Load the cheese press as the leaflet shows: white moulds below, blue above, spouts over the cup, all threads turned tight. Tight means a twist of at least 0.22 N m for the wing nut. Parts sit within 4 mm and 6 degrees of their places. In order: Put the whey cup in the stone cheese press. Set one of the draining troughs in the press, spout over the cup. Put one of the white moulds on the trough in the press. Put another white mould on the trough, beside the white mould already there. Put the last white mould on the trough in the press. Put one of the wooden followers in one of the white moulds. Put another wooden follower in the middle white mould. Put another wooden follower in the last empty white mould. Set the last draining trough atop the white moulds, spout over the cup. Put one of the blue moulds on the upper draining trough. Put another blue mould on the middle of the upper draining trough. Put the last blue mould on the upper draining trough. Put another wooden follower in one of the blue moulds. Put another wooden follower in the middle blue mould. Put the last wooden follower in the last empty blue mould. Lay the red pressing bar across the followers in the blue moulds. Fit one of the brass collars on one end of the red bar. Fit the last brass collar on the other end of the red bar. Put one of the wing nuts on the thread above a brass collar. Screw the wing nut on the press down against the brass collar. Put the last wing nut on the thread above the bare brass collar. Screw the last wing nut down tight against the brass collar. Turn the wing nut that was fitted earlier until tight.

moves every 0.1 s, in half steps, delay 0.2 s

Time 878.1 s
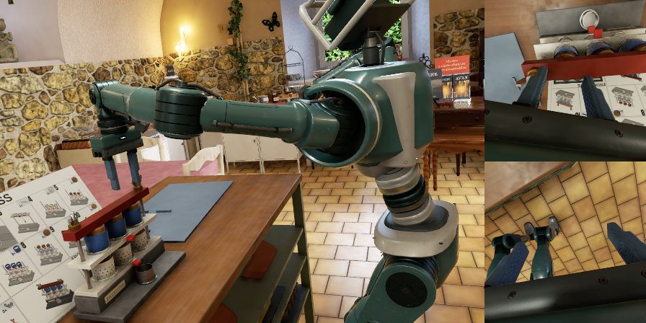C514 R553597607501600499554500584110e622513615 L419568478500600500440500420049e468522423

L493500538499474502500
L510500537499472502500
L531500530502472501500
L543500522502474501500
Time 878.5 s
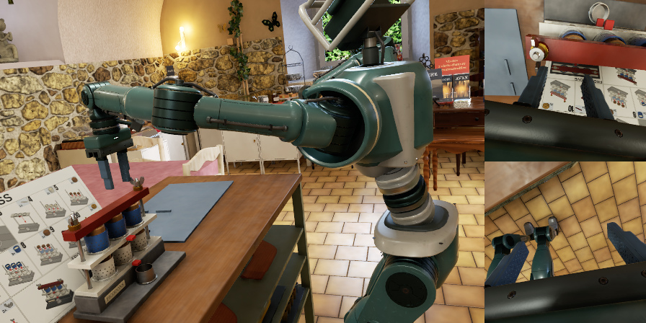C514 R553597607501600499554500584110e622513615 L413568483500600500459500409048e466521431

L551500507500474500500
L556500491500474500500
L550500475501474498500
L536500465501472498500e517498455
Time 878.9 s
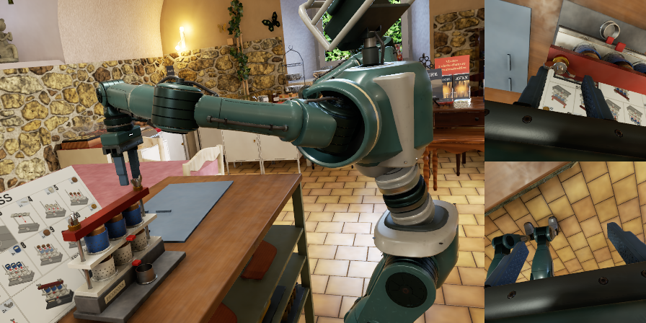C514 R553597607501600499554500584110e622513615 L421568487499600500478500402048e467520429

L516500461501472498500
L499500462501474498500
L480500465498474499500
L467500475498472499500
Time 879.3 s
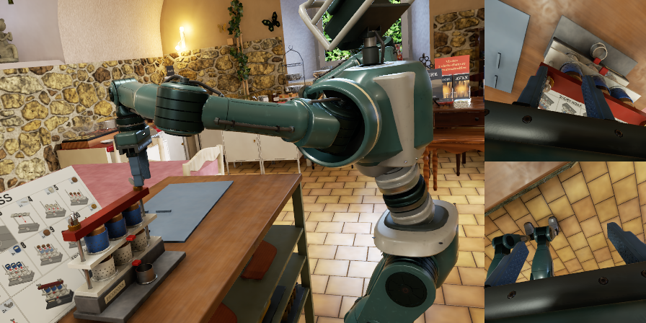C514 R553597607501600499554500584110e622513615 L428568482500600500498500400049e470520420

L461502490500472500500
L459502504500472500500
L467502521500474500500
L481500533500474500500
